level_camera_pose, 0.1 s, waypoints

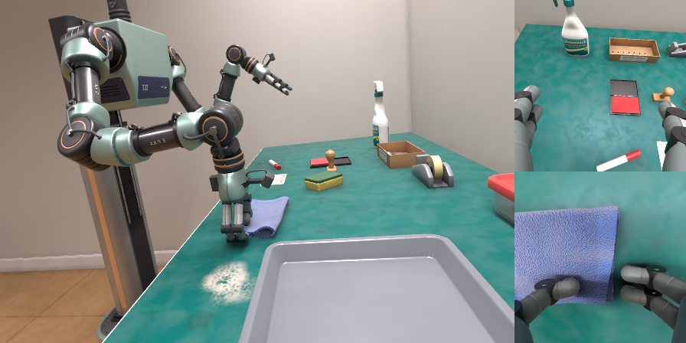R -65 276 655, 3 99 15, -21 16 -97, 40, tips 0 -29 130, 12 28 130, -12 28 131. L 112 0 1326, 73 67 -12, -16 0 -99, 126, tips 0 75 145, 12 -74 147, -12 -74 147. Camera 282, -3 22 97, 99 13 0
R484569414503599515479516403040t500500500i500500500m500500500 L528500582573567488484500401126t500500500i500500500m500500500

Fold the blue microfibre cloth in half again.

R484570414503599516480516403031t500508500i500495500m500495500 L528500582573568488484500401126
